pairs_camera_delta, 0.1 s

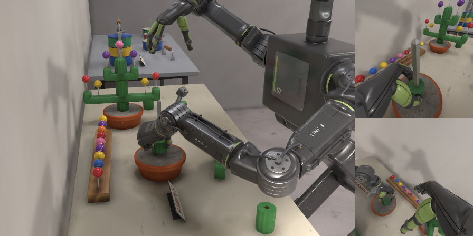R -18 -208 1128, 0 92 40, -94 13 -30, 96, tips 15 -12 123, 21 106 124, 4 106 125, -13 107 122, -28 104 102. L -60 79 1182, 19 56 81, 94 15 -32, 42, tips 15 -15 124, 23 -72 126, 7 -71 125, -10 -42 58, -22 -40 54. Base. Camera 640, 0 -92 -40

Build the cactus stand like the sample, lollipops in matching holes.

R: position x=+0 y=+0 z=+0 rotation rx=+0.1 ry=+0.0 rz=+0.0 | L: position x=-1 y=+12 z=+5 rotation rx=+0.0 ry=-0.2 rz=+0.0 grip=-15 thumb thumb_x=+1 thumb_y=-9 thumb_z=-1 index index_x=+0 index_y=+3 index_z=+0 middle middle_x=+0 middle_y=+3 middle_z=-1 ring ring_x=+0 ring_y=+0 ring_z=+0 little little_x=+0 little_y=+0 little_z=+0 | base forward=+0 left=+0 turn_left=+0.0
